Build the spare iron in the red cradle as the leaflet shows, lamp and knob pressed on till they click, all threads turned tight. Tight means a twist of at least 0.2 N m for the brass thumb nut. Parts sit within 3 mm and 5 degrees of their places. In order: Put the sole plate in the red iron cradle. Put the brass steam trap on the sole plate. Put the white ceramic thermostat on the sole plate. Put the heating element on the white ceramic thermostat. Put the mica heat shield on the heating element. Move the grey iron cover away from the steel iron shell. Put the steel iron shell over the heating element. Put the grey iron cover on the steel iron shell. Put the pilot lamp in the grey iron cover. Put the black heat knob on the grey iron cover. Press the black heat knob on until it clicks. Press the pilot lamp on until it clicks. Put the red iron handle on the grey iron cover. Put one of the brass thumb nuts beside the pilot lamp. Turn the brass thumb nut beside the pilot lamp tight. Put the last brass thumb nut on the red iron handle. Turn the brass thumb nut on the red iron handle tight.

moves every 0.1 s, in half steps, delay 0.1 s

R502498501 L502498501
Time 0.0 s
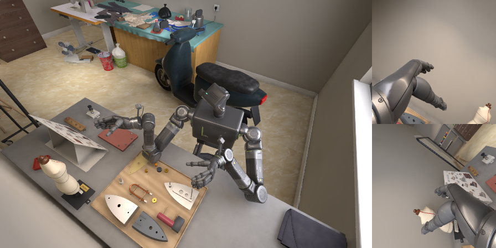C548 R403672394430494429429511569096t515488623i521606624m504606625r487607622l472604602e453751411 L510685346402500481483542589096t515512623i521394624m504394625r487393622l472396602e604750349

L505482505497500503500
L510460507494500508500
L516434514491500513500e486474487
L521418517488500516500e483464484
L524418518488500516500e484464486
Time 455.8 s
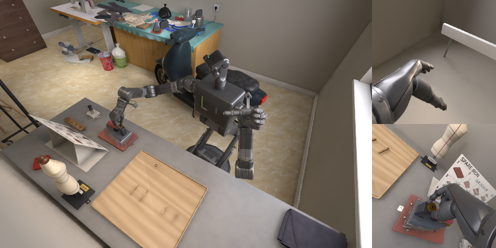C548 R398730451497600501440499420002t504534624i528558625m506544570r490542562l479540556e438721532 L548607359420456460440559555096t515512623i521394624m504394625r487393622l472396602e583718367

Ri494488495
Rt514513495i493488494
Rt514514495
Ri494486495
Rt511517495
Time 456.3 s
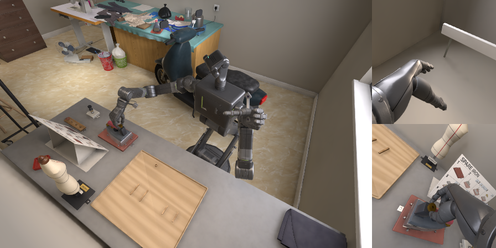C548 R398730451497600501440499420008t511530624i521562626m506544570r490542562l479540556e438722532 L548607359420456460440559555096t515512623i521394624m504394625r487393622l472396602e583718367

Rt510517495
Rt504499499i498501499
Rt502496499i499504499
Rt498496499i500504499
Rt493498500i506502500
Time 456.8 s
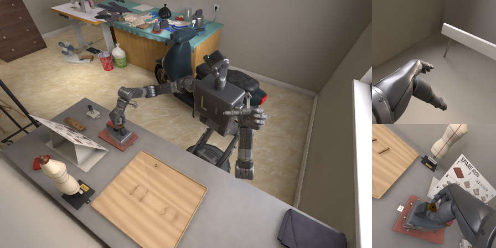C548 R398730451497600501440499420013t518527624i515566625m506544570r490542562l479540556e438721532 L548607359420456460440559555096t515512623i521394624m504394625r487393622l472396602e583717367

Rt487502500i512498500
Rt485506500i515494500
Rt489508500i511492500
Rt497510500i503491499
Rt506513499i495487497
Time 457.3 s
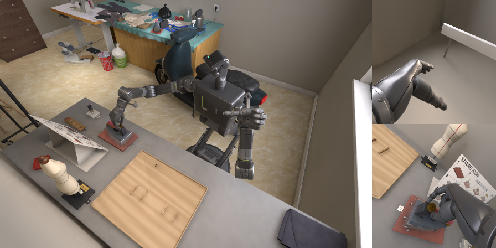C548 R398730451497600501440499420006t502531624i531561625m506544570r490542562l479540556e438721532 L548607359420456460440559555096t515512623i521394624m504394625r487393622l472396602e583718367

Rt511515498i491485495
Rt513511499i493489497
Rt513511498i494490496
Rt513511497i494490496
Rt513512496i494489495
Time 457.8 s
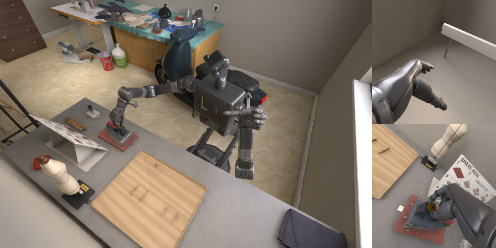C548 R398730451497600501440499420003t505532625i527558625m506544570r490542562l479540556e438721532 L548607359420456460440559555096t515512623i521394624m504394625r487393622l472396602e583718367

Rt512513495i493489494
Rt512515495
Rt511516494i495487494
Rt509517494i496486495
hold
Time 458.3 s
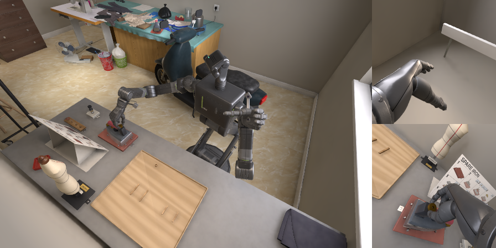C548 R398730451497600501441499420008t516529624i520562625m506544570r490542562l479540556e438722532 L548607359420456460440559555096t515512623i521394624m504394625r487393622l472396602e583718367

Rt501500499i496502500
Rt499496500i498504500
Rt498495500i499505500
Rt494497500i503503500
Rt489500500i510500500
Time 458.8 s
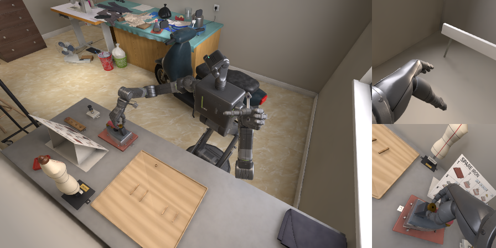C548 R398730451497600501440499420014t518526624i515567625m506544570r490542562l479540556e438721532 L548607359420456460440559555096t515512623i521394624m504394625r487393622l472396602e583717367

Rt484505500i514496500
Rt486507500i514493500
Rt493509500i506492500
Rt503512499i498489498
Rt510515498i492485496
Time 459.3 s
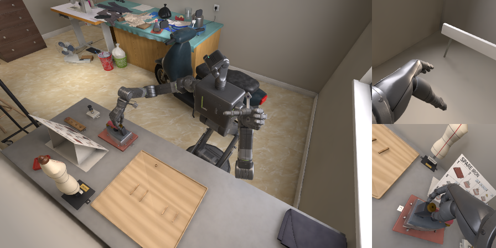C548 R398730451497600501440499420004t501532624i531560626m506544570r490542562l479540556e438721532 L548607359420456460440559555096t515512623i521394624m504394625r487393622l472396602e583718367

Rt514511499i493488496
Rt513510498
Rt513510498i494490496
Rt513511497i494489495
Rt513512496i493489495
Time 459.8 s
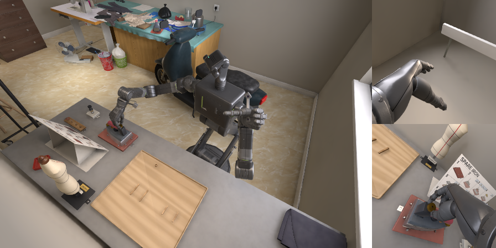C548 R398730451497600501440499420003t506532625i527558626m506544570r490542562l479540556e438721532 L548607359420456460440559555096t515512623i521394624m504394625r487393622l472396602e583718367

Rt513514495i493488494
Rt513515494
Ri495486494
Rt510517495i497485495
Rt505500500i496501500
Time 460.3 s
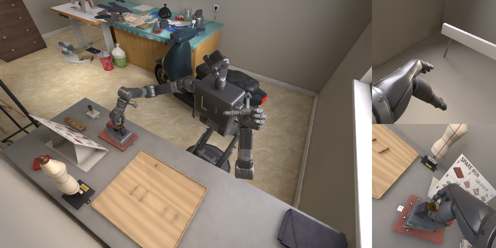C548 R398730451497600501440499420009t514530624i518563625m506544570r490542562l479540556e438721532 L548607360420456460440559555096t515512623i521394624m504394625r487393622l472396602e583718367

Rt503498500i498503500
Rt502496500i499504500
Rt499497499i501503499
Rt492498500i507501500
Rt486503500i513498500
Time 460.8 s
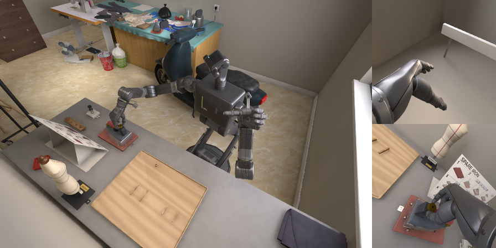C548 R398730451497600501440499420014t517526624i516567625m506544570r490542562l479540556e438721532 L548607359420456460440559555096t515512623i521394624m504394625r487393622l472396602e583717367

Rt484506500i515494500
Rt490508500i510492500
Rt499510499i501490498
Rt508514498i494486496
Rt512515497i492485495
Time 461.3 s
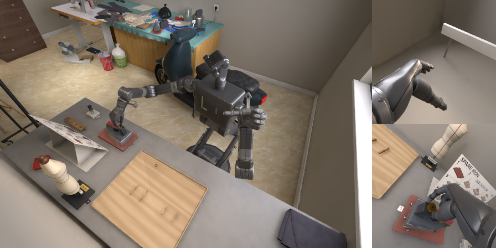C548 R398730451497600501440499420002t502534624i530558625m506544570r490542562l479540556e438721532 L548607359420456460440559555096t515512623i521394624m504394625r487393622l472396602e583718367

Rt513510499i493489497
Ri493490496
Rt513510497
Rt513511496i493489495
Rt514513495
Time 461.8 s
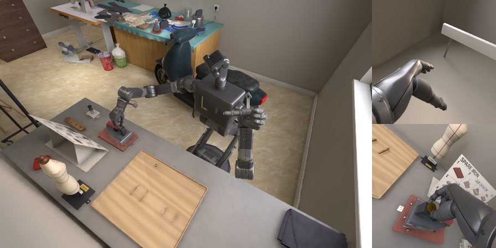C548 R398730451497600501440499420004t506532625i526559625m506544570r490542562l479540556e438721532 L548607359420456460440559555096t515512623i521394624m504394625r487393622l472396602e583718367

Ri494488494
R502498501t512516495i495486495
Rt511517494
hold
Rt504499499i497501499
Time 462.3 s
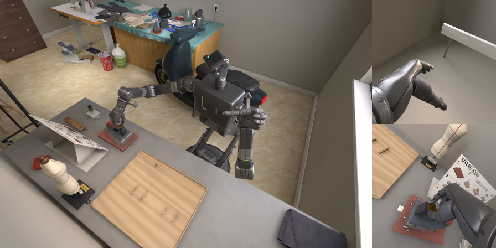C548 R398730451497600501440499420009t515529624i517563626m506544570r490542562l479540556e438721532 L548607359420456460440559555096t515512623i521394624m504394625r487393622l472396602e583718367

Rt502496499i498504499
Rt501496500
Rt495498500i504503500
Rt489501500i511499500
Rt484505500i515495500
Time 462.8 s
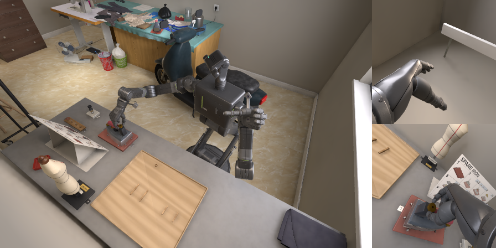C548 R398730451497600501440499420015t515525624i517568625m506544570r490542562l479540556e438722532 L548607359420456460440559555096t515512623i521394624m504394625r487393622l472396602e583718367

Rt487507500i513493500
Rt495509500i505491499
Rt505513499i496488498
Rt511515498i492485496
Rt514511499
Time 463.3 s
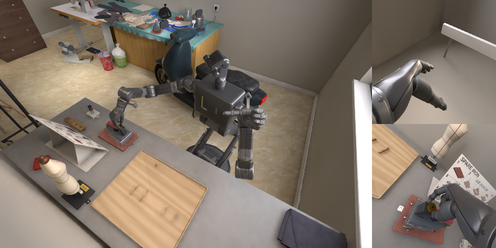C548 R398730451497600501440499420002t502534624i530557625m506544570r490542562l479540556e438721532 L548607359420456460440559555096t515512623i521394624m504394625r487393622l472396602e583718367

Rt513510498i494489496
Ri493489495
Rt513511497
Rt514512496i493488495
Rt514514495i493488494
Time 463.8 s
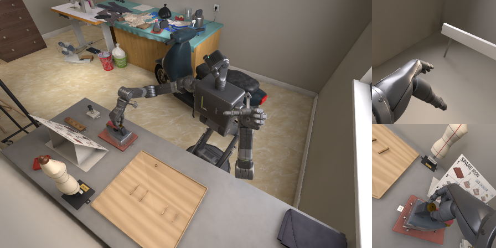C548 R398730451497600501440499420005t506532625i526559626m506544570r490542562l479540556e438721532 L548607359420456460440559555096t515512623i521394624m504394625r487393622l472396602e583718367

Rt514515495
Ri495486494
Rt511517494
Rt505500499i496500500
Rt503498499i498502500
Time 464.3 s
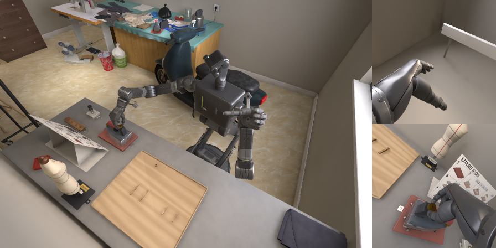C548 R398730451497600501440499420009t517529625i517563625m506544570r490542562l479540556e438722532 L548607359420456460440559555096t515512623i521394624m504394625r487393622l472396602e583717367

Rt500496500i498504500
Rt497497500i502503500
Rt490499500i508501500
Rt485504500i514496500
Rt485507500i515493500
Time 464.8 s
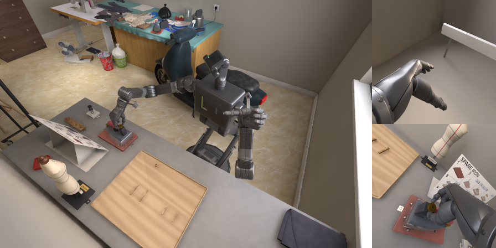C548 R398730451497600501440499420015t512525624i520567626m506544570r490542562l479540556e438721532 L548607360420456460440559555096t515512623i521394624m504394625r487393622l472396602e583717367

Rt492509499i508492499
Rt501511499i499489498
Rt509514498i492486496
Rt512515497i492485495
Rt513511499i494489497
